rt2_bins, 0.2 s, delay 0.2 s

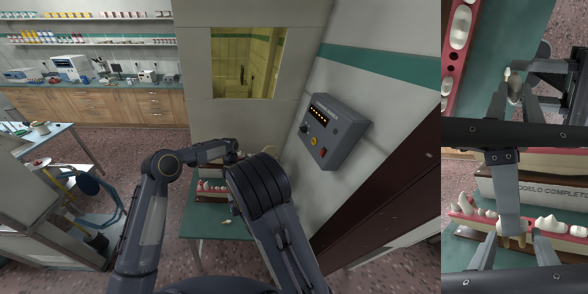R 473 -65 165, 83 26 -50, 31 -95 0, 46. L 488 -59 187, -39 -12 -91, -89 -23 40, 18. Base. Camera 60 1 789, 78 1 -62, 1 -100 0

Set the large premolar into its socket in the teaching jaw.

0 118 108 132 125 145 121 149 135 129 131 129 121 123 222 128 128 128
